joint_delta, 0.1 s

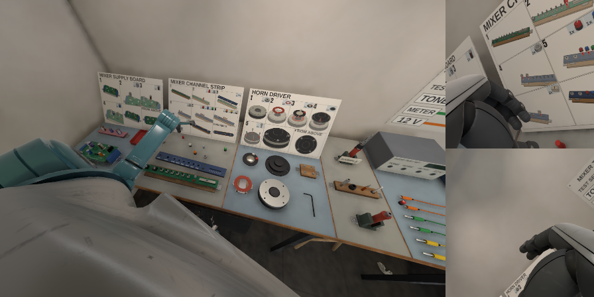R joints 9 44 20 106 121 -59 36, 438 -300 448, 0 100 10, 100 0 2, 96, tips 15 -12 123, 21 106 124, 4 106 125. L joints 2 33 14 98 -4 -68 54, 440 567 120, 19 16 -97, -52 -82 -24, 26, tips 15 -26 124, 23 -67 126, 6 -67 125. Torso joints 429. Base. Head 35 50. Camera 96 44 641, 53 37 -77, 57 -82 0

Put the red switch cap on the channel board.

R499500501500501499500500 L647486463302501456507501t500500500i500500500m500500500 E500500
